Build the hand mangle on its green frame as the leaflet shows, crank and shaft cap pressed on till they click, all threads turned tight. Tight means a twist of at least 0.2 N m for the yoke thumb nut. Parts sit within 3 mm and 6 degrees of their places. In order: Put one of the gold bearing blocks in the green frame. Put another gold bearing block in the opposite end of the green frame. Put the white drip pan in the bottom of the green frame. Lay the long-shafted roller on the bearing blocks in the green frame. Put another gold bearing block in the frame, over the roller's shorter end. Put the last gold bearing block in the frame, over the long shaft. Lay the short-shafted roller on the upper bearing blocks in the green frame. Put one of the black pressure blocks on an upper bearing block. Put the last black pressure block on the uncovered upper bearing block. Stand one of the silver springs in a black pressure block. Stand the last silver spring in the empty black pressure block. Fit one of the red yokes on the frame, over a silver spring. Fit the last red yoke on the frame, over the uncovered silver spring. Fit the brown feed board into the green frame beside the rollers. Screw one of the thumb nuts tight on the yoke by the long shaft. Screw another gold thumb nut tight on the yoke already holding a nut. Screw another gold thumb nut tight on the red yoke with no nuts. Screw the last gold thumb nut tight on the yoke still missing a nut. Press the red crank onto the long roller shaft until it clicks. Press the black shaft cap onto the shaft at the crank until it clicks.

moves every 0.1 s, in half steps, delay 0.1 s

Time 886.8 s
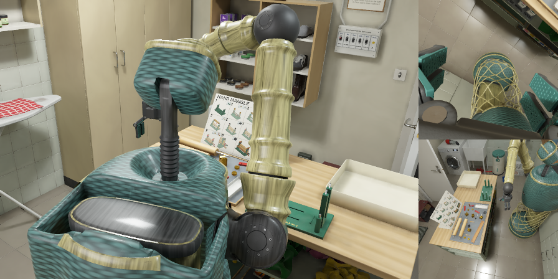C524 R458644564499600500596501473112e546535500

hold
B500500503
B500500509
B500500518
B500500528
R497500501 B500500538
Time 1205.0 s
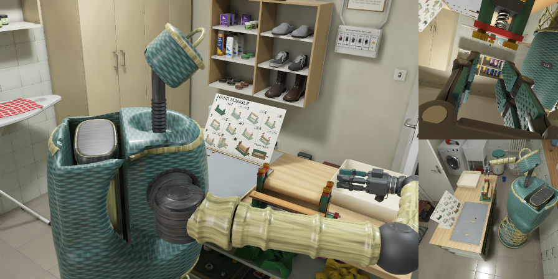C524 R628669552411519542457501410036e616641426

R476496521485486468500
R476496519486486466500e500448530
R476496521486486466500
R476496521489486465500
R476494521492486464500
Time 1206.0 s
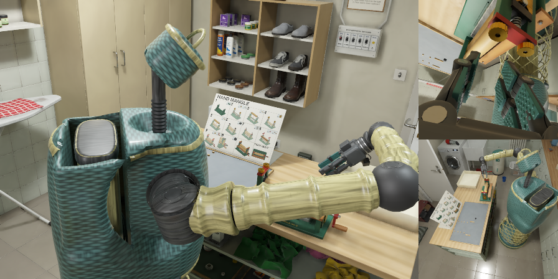C524 R615668563437577511483500402036e613610443

R476494521496486464500
R476494521496486464500
R477494522496486464500
R477494522497486462500e479446527
R477494522499486463500
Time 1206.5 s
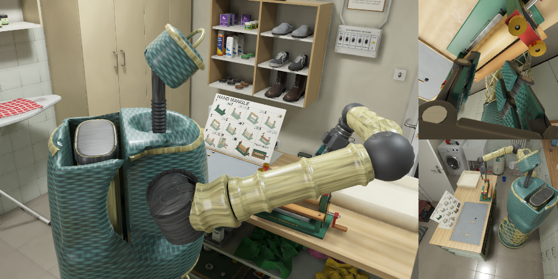C524 R609667569465594502496500400036e608595450

R476494521501484464500
R475492523501484464500
R475492523502486465500e474450525
R478494520503486468500
R487496511501490480500
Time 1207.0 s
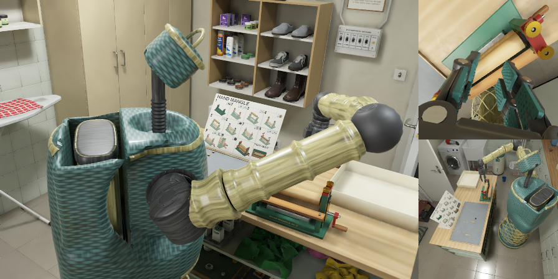C524 R602665574497600500510500401036e601581457

hold
hold
hold
B500500501
B500500508
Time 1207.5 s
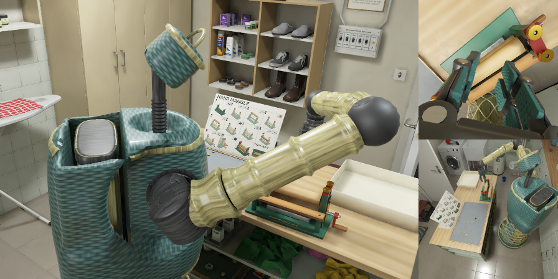C524 R602665575500600500512500401036e600579458

B500500520
R500502504 B500500534
B500500546
R497500505 B500500557
B500500566
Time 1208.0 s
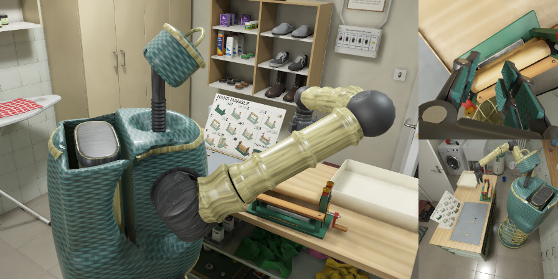C524 R590665595500600500526500403036e605579479

B500500571
B500500573
B500500574
B500500570
B500500565
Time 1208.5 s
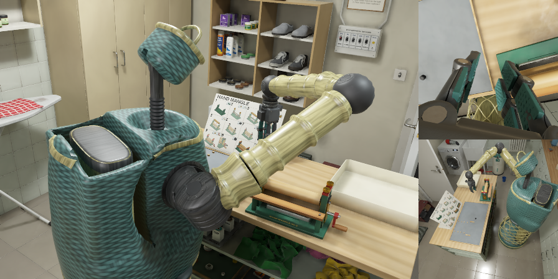C524 R561665627500600500550500414036e606579519

B500500556
B500500545
B500500533
B500500518
R502500496
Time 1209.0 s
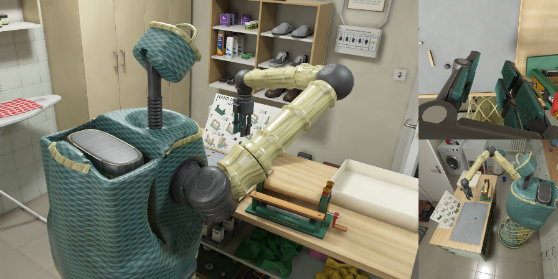C524 R541665641500600500563500422036e602579542

hold
hold
R500500500
hold
hold
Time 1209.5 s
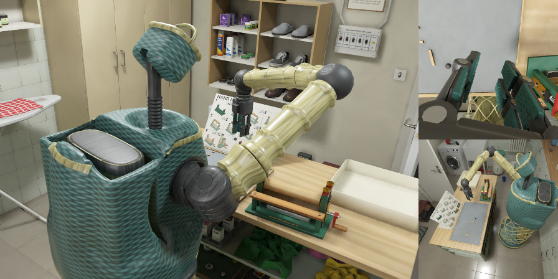C524 R541665641500600500563500422036e602579541

R486500502500500500496
R467508503
R447534506500502500500e478504534
R435560509500504500500e474516550
R430576509500504500500e470522559
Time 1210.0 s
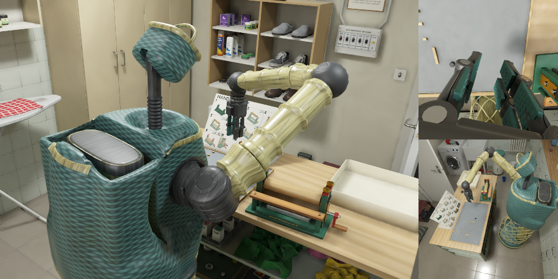C524 R531672642500600500562500421032e598580548

R427578510e465520559
R428574508502502501500e462522559
R428574508502504501500e461524558
R428576508500504500500e458526559
R430574509500504500500e454528559
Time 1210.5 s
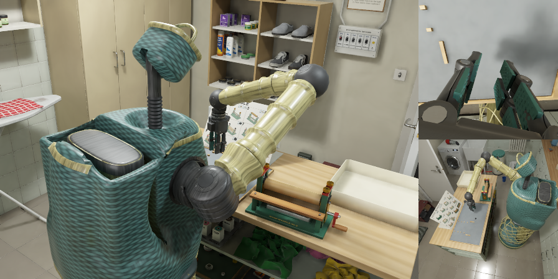C524 R512693644500600499559500419032e587587565

R433570508e456528554
R441566505503502499500e459528549
R461556502e473526535
R479546501
R493526501
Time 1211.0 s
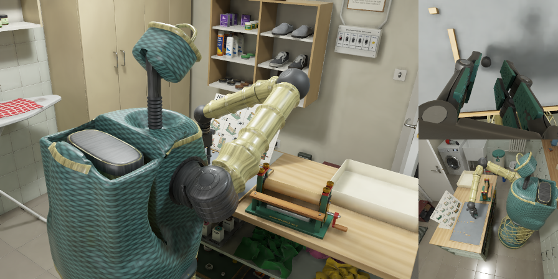C524 R499710646501600500558500418032e578594576

hold
hold
hold
R500520500
R500538500499500502500
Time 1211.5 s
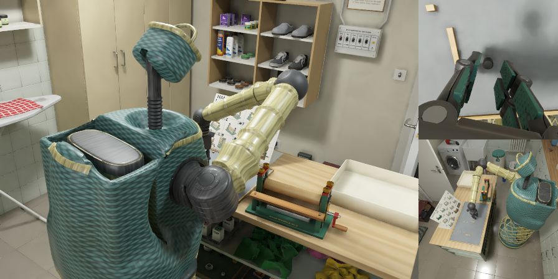C524 R499712646500600500558500418032e577595577

R499544502e502528514
R501536503e501524512
R500520500e499512506
hold
hold
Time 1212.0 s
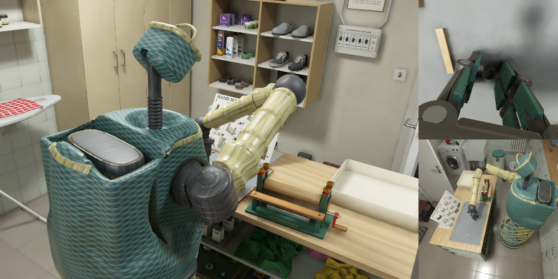C524 R499720646500600500558500418032e577599580

R502500501500500500477
hold
hold
hold
hold
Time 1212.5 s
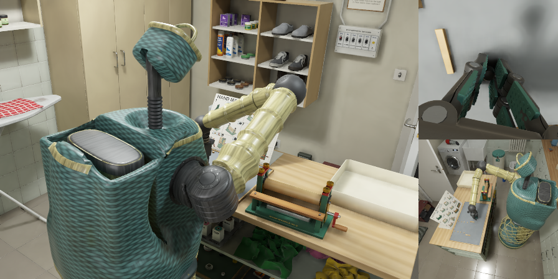C524 R499720646500600500558500418015e577599580

R500500500500500500493
hold
hold
R508476497
R519452494500502500500e517472475
R541436490500506500500e533466458
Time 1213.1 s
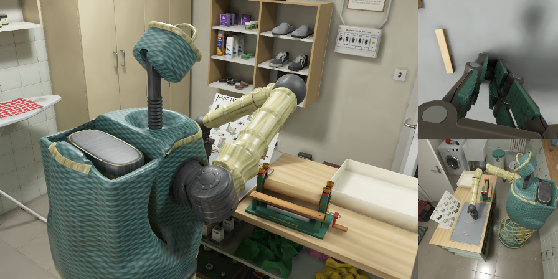C524 R500717646500600500557500418015e579596577

R559434486500510500500e543464448
R570432487500512500500e546462441
R572430488500514500500e544460437
R571430485498514499500e541466438
R571430485498512499500e539466437
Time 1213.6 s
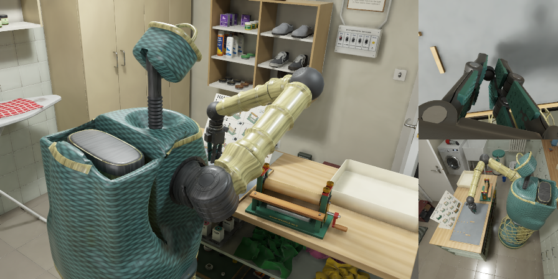C524 R517698642499600501549501413015e591586561

R571430485498512499500e537468438
R570430487500514500500e533470436
R570430487500514500500e531474435
R571430485498512499500e528474438
R570432487498512499500e526476441
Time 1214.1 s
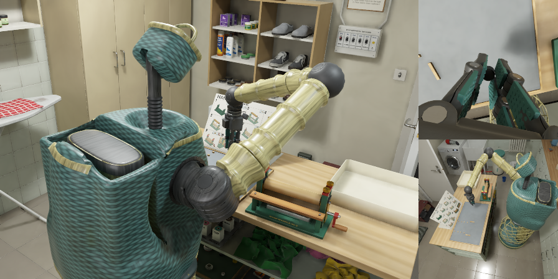C524 R536679638499600501538501407015e600578543

R565436488500512500500e521478446
R553448489500510500500e516484456
R539462491498508499500e509488469
R520480497e503494486
hold
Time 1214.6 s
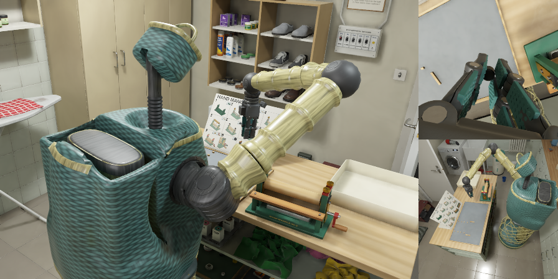C524 R551665635499600500529500404015e604575532

hold
R500500500
hold
B500500492
B500500479
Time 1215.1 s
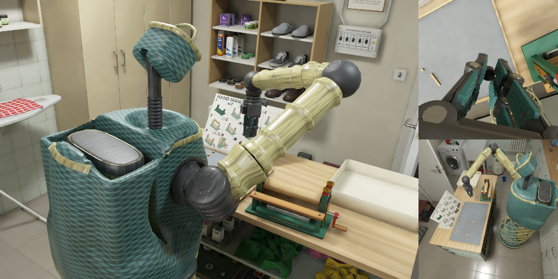C524 R551665635500600500529500404015e604574531

R501500498 B500500463
B500500450
R502498496 B500500440
B500500432
R501500498 B500500428
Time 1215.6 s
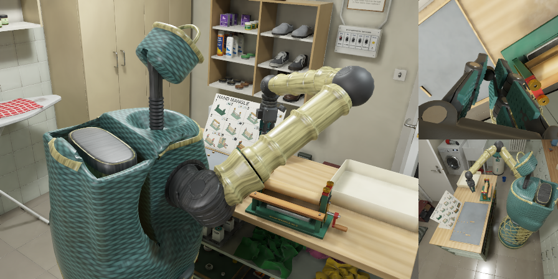C524 R573665617499600500512500401015e607575502

B500500428
B500500432
R497498501 B500500439
B500500449
B500500462
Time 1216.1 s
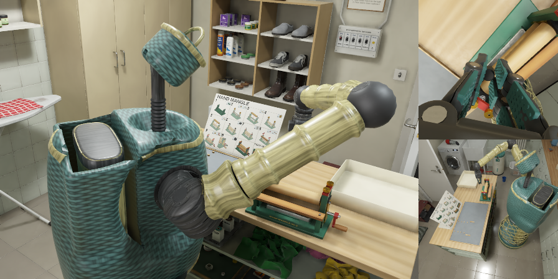C524 R597665584499600500487500401015e603575466

R498500504 B500500477
hold
R499500506
R498500504
hold
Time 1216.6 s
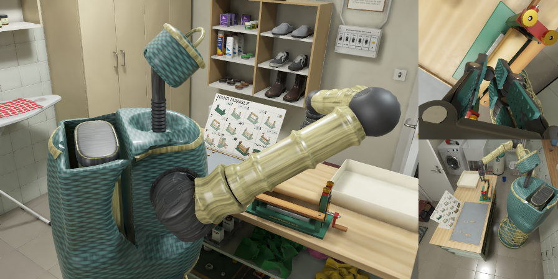C524 R602665577499600500482500402015e601574461

hold
R500500500
hold
hold
hold
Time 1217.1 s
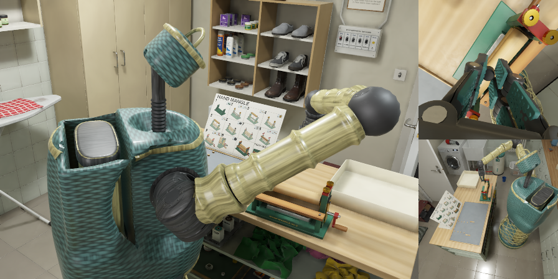C524 R601665577499600500482500402015e601574461

R508488493502502505500
R516478486503502513500
R523488478506504523500
R526504475508506533500e536558453
R528510476508508538500e538570452
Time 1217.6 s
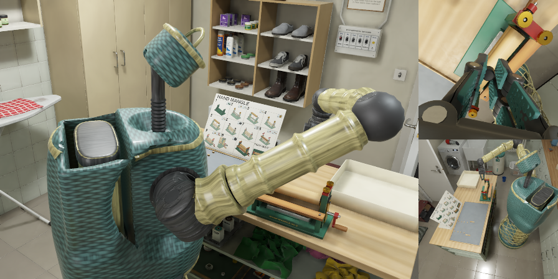C524 R605663573487599503479501402015e605581453

R528510476508508538500e534570457
R526510475508508536500e531570458
R529510474510508537500
R532512474511508535500
R532512474511508535500
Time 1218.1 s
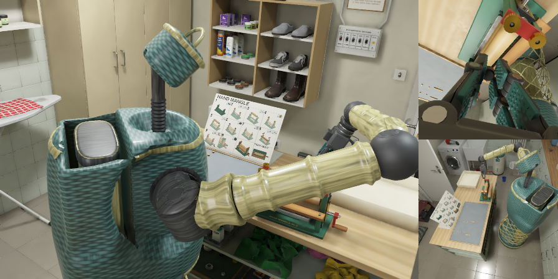C524 R613665567455588514472500404015e613600441

R529510474510508537500
R529510474510508537500e517572466
R530510473513508536500
R530510473514508534500
R529508474514508534500
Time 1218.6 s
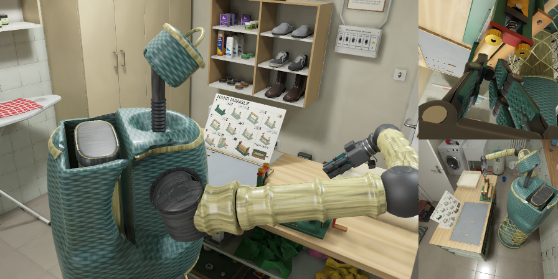C524 R622668559431567527465501406015e617617432

R528510476514508534500
R531516475514506534500
R532528474514506534500e506574480
R532550474514508534500e504584479
R531568475515508532500e502590483
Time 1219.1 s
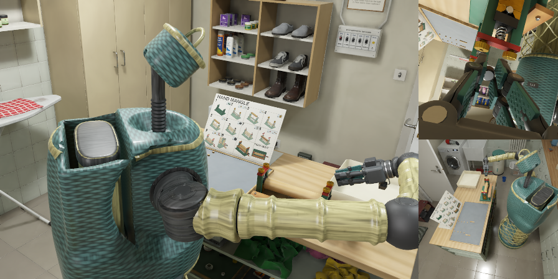C524 R630673552416538539458501409015e619636426

R528576476517508533500
R525580477517508533500
R524578479516506531500
R521576482515506528500e496584507
R514572489509504518500e496568512
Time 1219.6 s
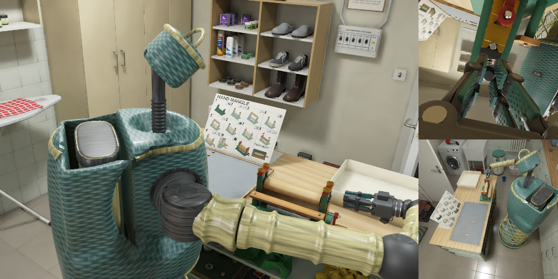C524 R638693545412506548452500412015e618659426

R508568493e496546512
R504552497
R501538498
R498524499
R498516499
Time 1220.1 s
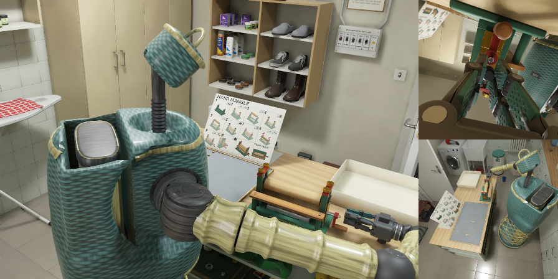C524 R640708544413499549451500413015e618667428

R499508502
R499504502
hold
hold
hold
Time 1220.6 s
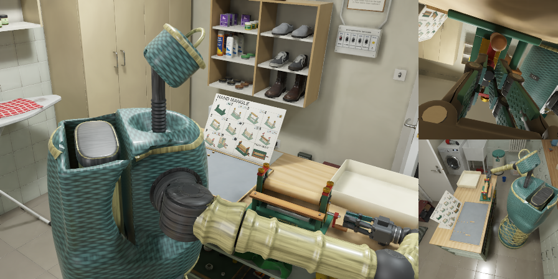C524 R640710543413500549451500413015e618667429

R496500503
R493500505
R489498508
R486498509
R487498507
R490500506
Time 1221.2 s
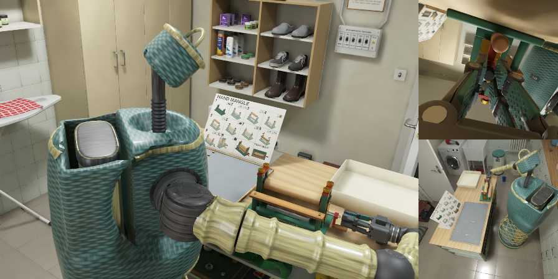C524 R638710545413500549451500413015e618667429

R490500506
R490500506
hold
hold
hold
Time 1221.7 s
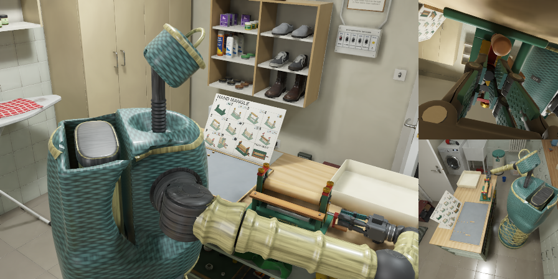C524 R636710546413500549451500413015e618667428

R493500505
R487498507
R485498508
R484498510
Re498508499
hold
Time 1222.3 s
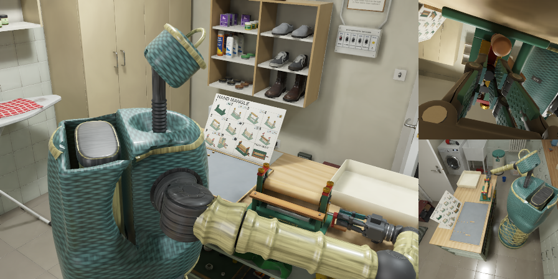C524 R635710547413500550450500413015e618667427

hold
R484500510500500500500
hold
hold
R493500505
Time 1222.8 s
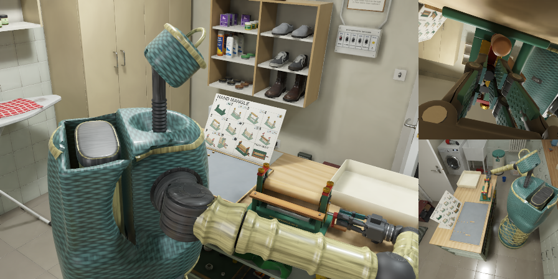C524 R635710547413500550450500413015e618668427

R499500502
R504500500
R506500497
R506500497
R505500496
